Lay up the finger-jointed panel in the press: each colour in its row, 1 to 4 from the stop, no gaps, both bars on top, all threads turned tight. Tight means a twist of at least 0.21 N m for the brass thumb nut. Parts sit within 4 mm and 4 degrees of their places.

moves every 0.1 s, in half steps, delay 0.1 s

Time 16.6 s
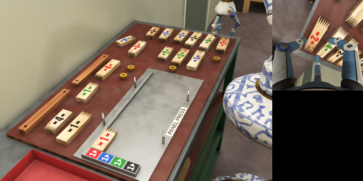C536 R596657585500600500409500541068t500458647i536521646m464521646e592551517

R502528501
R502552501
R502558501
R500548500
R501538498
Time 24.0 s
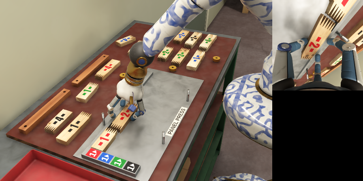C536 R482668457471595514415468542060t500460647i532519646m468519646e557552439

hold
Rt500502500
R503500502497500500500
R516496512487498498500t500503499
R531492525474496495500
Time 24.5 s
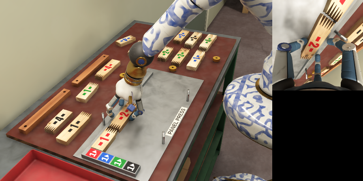C536 R482668458471595513415468542061t500460647i532519646m468519646e557552440

R544488535463496493500t500501500i501500500
R550486537459496492500t500499500m499501500
R545484533460494493500
R534490528466494495500i501501500
R521510515480496497500
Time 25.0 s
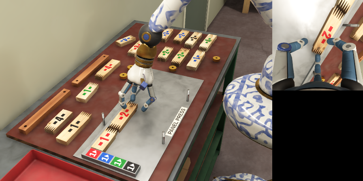C536 R493665465476596483412486546061t500461646i533519646m467519646e561545468

R509530504
R497526490
R490510483
R489500477
R489500477
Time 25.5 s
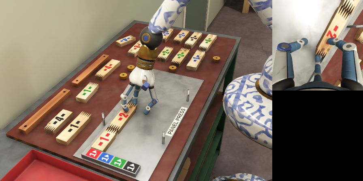C536 R493670464477595477412490546062t500461646i534519646m467520646e559547475

R488500476
R487500478
R491500481
Rm509500500
Rm512499500
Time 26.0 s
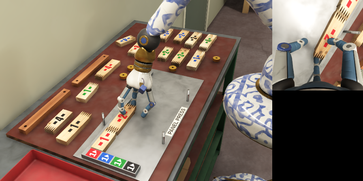C536 R491669460477595478412489547068t500461646i534519646m456519646e558548472

Rm514498500
R496504492m516498500
R495504489m518498500
R494504488m519497499
Rm521498499
Rm521498498
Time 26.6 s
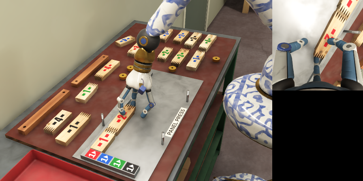C536 R491669459477595478412489547067t500461646i534519646m458519647e558548471

Rm522498498
Rm521499497
Rm520499497
R502500504
R512498521m517499496
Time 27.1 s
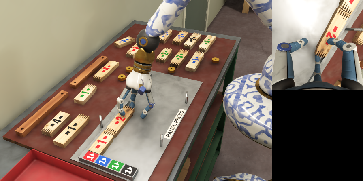C536 R491670459477595478412489546062t500461646i534519646m467519647e558548471

R515486531
R510468527m507500497
R502468507m491500501
R496486485m486501503
R494510481m487501503
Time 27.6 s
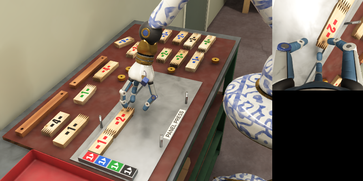C536 R493665463477594477412489546056t500461646i534520646m477518644e562545474

R497530490m492501501
R498530493
R493516485m498500500
R490504480
R488500479
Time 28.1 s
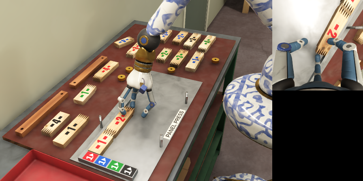C536 R491669460477595477412490546062t500461646i534520646m466519646e558548473

R492500484
hold
Rm505500500
hold
Rm506500500
R503502502500486503500m507499500
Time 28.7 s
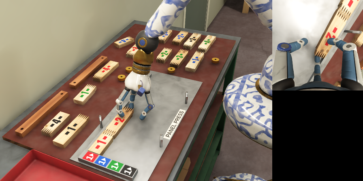C536 R490669457477595477412489546064t500461646i534520646m463520647e557548471

R511502505504466505500
R516504509506454509500m507499499
R518506509507454515500
R515508506504466518500
R510508503503484517500m503500500
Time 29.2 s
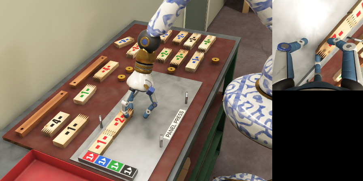C536 R492670459478594475404484524062t500461646i534520646m467519647e559549477

R503510502502496514500t500497501
Rt500495502
R498510503m502500500
Rt500493503m501500500
Rt500492503
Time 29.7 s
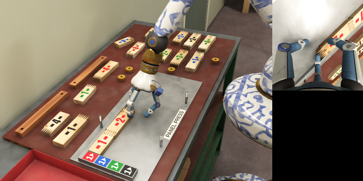C536 R494670459471592474404474513058t500465645i534520646m468519647e561548481

R493510502502484501500t500489503i502501500m499502500
R488510499503462500500t500487503m498502500
R488512499504462501500t500487503
R493512500503480502500t500487503m501502500
Rt500487502
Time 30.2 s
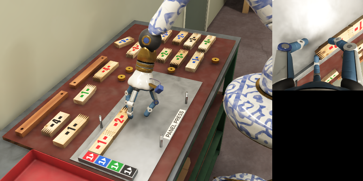C536 R493670458478593471403476493065t500462646i535520646m461517647e559550482

Rt500487502
Rt500487502m504505500
R498514499500490503500t500487502m504506500
R499514494501478506500t500486502m504506500
R499512494501478506500m505507500
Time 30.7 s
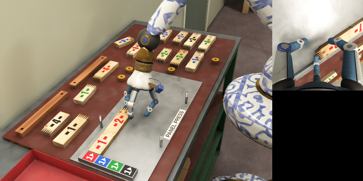C536 R493670458480593470404476489066t500461646i535520646m461516647e559550482

Rm507507500
Rt500486502
R495514496t500486501m509510499
Rt500485501m508509499
R498512499
R502506504m508510500
R506502509m508511500
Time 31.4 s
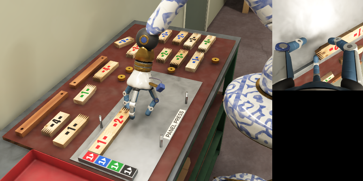C536 R493670458482594470405476482068t500458646i535520646m461516646e558551483

R506498512m508511500
R504474508t500491501m507511500
R502442504500498503500t500495501e533466485
R498428526502502501500t500507500m503508500
R497438565505510496500t500511499m502507500
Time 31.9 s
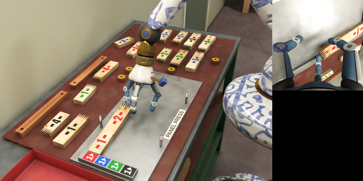C536 R495666460481593469405475482074t500446648i535520646m468523646e563547483

R497462605505518494500m496497501
R498484625506520492500t500505499m495494500
R497500629509522492500m495493500
R496504631509522492500m497495500
R497504632509522494500m498497500
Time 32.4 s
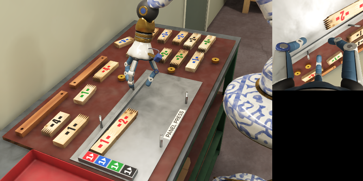C536 R494655486482596477402480494068t500458647i535520646m466524646e568544486

R499504630509522494500
R499502630510524493500
R497502629509524494500
R497504632511522495500
R497504632511522495500
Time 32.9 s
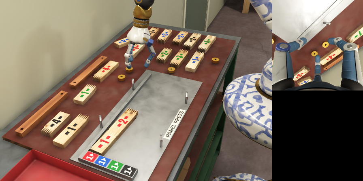C536 R494656520484598487402486513067t500458646i535520646m464521646e564551496

R499502630510524497500
R497502629511524498500
R497502632511524498500
R496504631511522498500
R498504625511522498500
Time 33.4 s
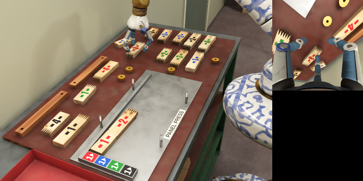C536 R494656555486599498406487532067t500458646i535520646m464521646e560564507

R498504615510520500500
R497502582507514500500
R497502538504506501500
R498500509
hold
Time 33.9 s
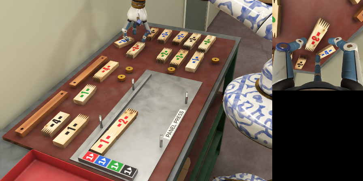C536 R493657579488599506411487544067t500458646i535520646m464521646e557583517

hold
R495516504
R488542506502502501500
R488556506
R493550502
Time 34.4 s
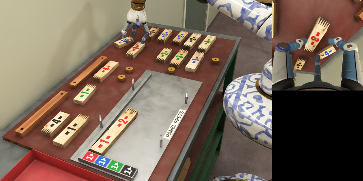C536 R493659580488599507411486544067t500458646i535520646m464521646e556587518

R499538502500500500500
R500534500
R507524498498500499500
R518512493496500495500
R519502491498500493500
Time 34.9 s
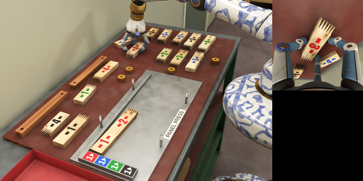C536 R492671580488599507411486544067t500458646i536520646m464521646e555592519

R511500495498500496500
hold
R500500500
hold
Rt500505500i496498500m504497500
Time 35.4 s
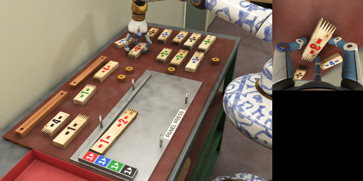C536 R494672579491599505411489545067t500458646i536520646m464521646e555591519

hold
Rt500505500m504497500
Rt500505500i496498500m504498500
Rt500499500m504498500
Rt500501500i500499500m501499500
Rt500505499i496497499m505497499
Rt500507498i494496498m506496498
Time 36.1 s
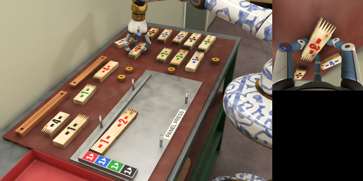C536 R494672579491599505411489545058t500462647i531518646m469518647e555592519

R500482500t500507498i493496498m507495498
R500454500
R500430500t500507499
R501418498
R503436500i497496500
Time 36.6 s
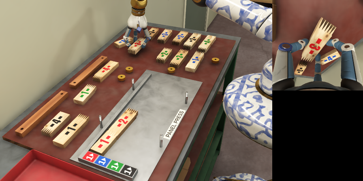C536 R494664579491599505411489545053t500464646i528518646m471518646e556588518

R502468501
hold
R498500499
hold
R501498471
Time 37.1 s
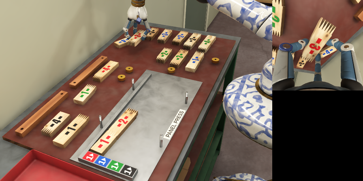C536 R494656579491599505411490545053t500464647i529518646m471518646e556585518

R503498428i496495498
R506496388
R506496370498500499500
R508498367
R509498365i497496499m504494499
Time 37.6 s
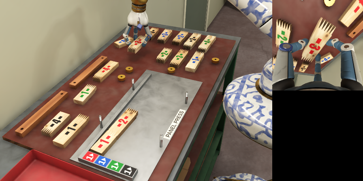C536 R495655559490599505411489545053t500464647i528517646m471518646e558565505

R508498364
R507498366
R507500366497500498500
R507498366
R505498368
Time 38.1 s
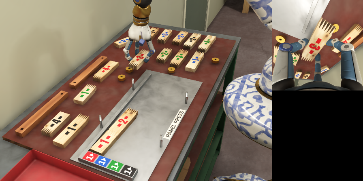C536 R497655524490599505411489545053t500463647i528517646m471518646e562549486

R505498368
R507498366
R507498369
R505518392497500498500
R503546428
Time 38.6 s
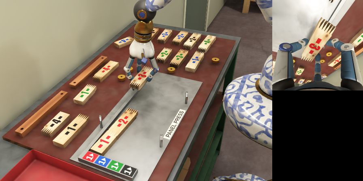C536 R498655490491599504411490545053t500463647i528517646m471517646e565542470

R502562464
R501556488
R501546498i498495499m503495498
R502538501
R500526500
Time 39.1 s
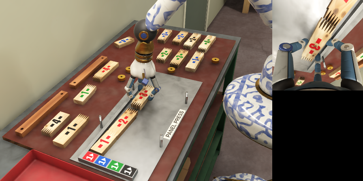C536 R498668480492600503411491546053t500463647i528517646m471518646e559547467

R500512500
hold
hold
R499500502500498503500t500505499i499497500m501496500
R500498500504498505500t500501500i500499500m500499500
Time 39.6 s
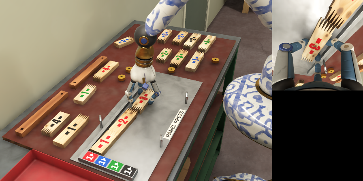C536 R498671479492600503411491545053t500463647i528517646m472518645e557548467

R503494500506500512500t500499500i501500500m499500500
R503492500508500516500t500499500i501501500m499501500
R503492500510500517500t500499500i502501500m498501500
R500492500510500517500t500498500i503501500m498501500
R490492503509500514500
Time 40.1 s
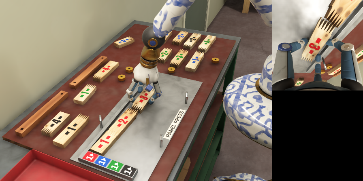C536 R499670480482598509412480544056t500461647i529518646m470519646e560545463

R481494509506500512500i502501500
R476498512505500511500t500501500m499500500
R477498511504500508500i501501500
R486498505504500505500
hold
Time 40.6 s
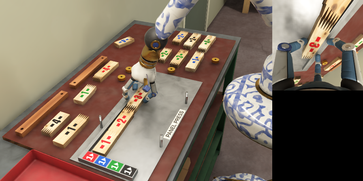C536 R493668482471595515415468542060t500460647i532519646m469519646e560545460

hold
R517496510490494497500t500498499i502501500m498501500
R535494520479488495500i503502500m496502500
R548488530472484491500i503502500m496501501
R551486528469482492500m497501501
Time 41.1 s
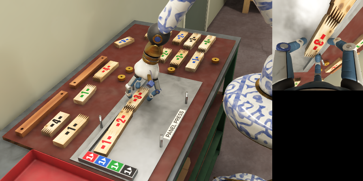C536 R498668484473596505413473541065t500458646i534520646m466520646e563543468

R547488524470482493500
R539492521474486495500i501500500
R522510514482492497500
R508526503493496500500
R496526492501500506500
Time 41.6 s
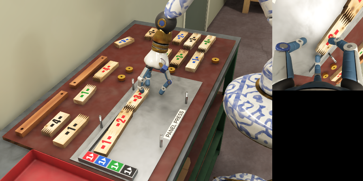C536 R508668489478596483407485535068t500458646i536521646m464521647e572543491

R493516485503502510500
R493510482503502512500
R493510482503496512500
R493510482501478508500t500498501
R493510482500458503500t500497502
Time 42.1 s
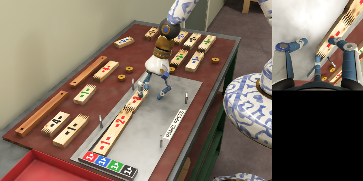C536 R506670485471594485408477532066t500461645i536521646m464521647e571545493

R493510482500448503500t500495503
R495510484499450504500
R495510489499468504500t500494502
Rt500493502m505502500
Rt500492502m507502500
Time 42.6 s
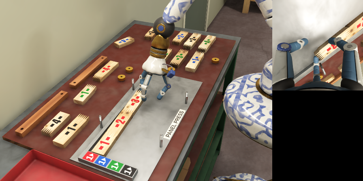C536 R506670482478594476403477499068t500462646i536521646m458518647e571548499

Rt500492502m508502500
R497512498499498502500t500491502m509503500
R498508503498508499500t500490502m510503500
R497504508498520493500m511504500
R497500510497526490500t500490502m511505500
R500492510497526490500t500491501m510506499
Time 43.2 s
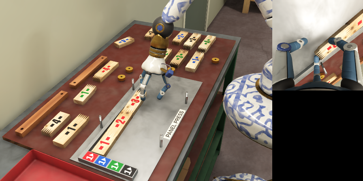C536 R505670483479595476402480506067t500459647i536521646m462518647e570548498

R499460504499516494500
R492430491503510500500t500502499m503503499
R467436454515514503500t500506499m498499500
R440464416525526503500t500506499m494497501
R420484392531532505500t500504499m493497501
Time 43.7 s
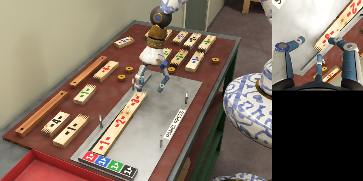C536 R503659481479596482404483522068t500454647i536521646m471524646e573541487

R418490388530534510500
R429492401528530513500t500501500
R444496421523526512500
R467520454
R487546483506506502500
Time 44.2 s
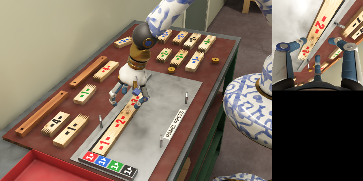C536 R484656457472595512414469541068t500458647i536521646m464521647e563543453

R497558500
R498552503
R491532506
R483512510
R487500508
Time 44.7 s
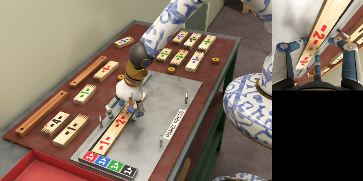C536 R481668455471595515416468543068t500458647i536521646m464521647e556550447

R495498504
hold
hold
R504498498
R509490494t500502500
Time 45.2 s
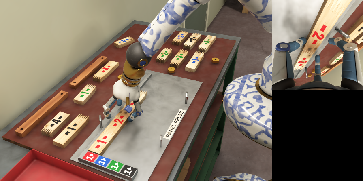C536 R480668456471595515416468543069t500457647i536521646m464521647e555551448

R508458496
R502430507
R489436549498500499500
R476460594496500495500t500499500
R466484624496500492500
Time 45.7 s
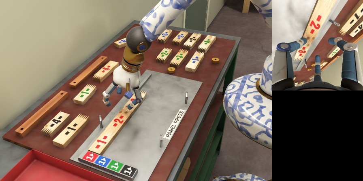C536 R479656462472595514415468543067t500459647i536521646m464521647e560546452

R466498631494502491500
R467504632496502492500
R466504634496502492500
R466504634496500492500
R466504634496500492500
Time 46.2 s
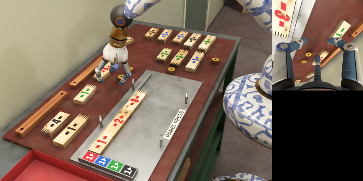C536 R471656496480597510414477545068t500458647i536521646m464521647e553553473

R466504634498500493500
R467504630498502493500
R467504620496502495500
R471504603498502496500
R484502563
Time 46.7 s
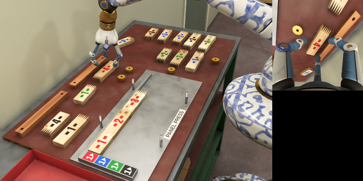C536 R463657529487599506412485546068t500458647i536521646m464521647e545573492

hold
hold
hold
hold
hold
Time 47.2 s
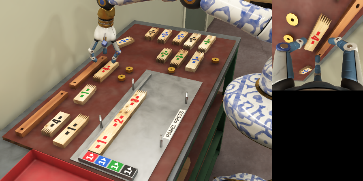C536 R462657534487599507413485546068t500458647i536521646m464521647e543582496

R498498499
R498498499
hold
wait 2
R495526504498500499500
R490552507
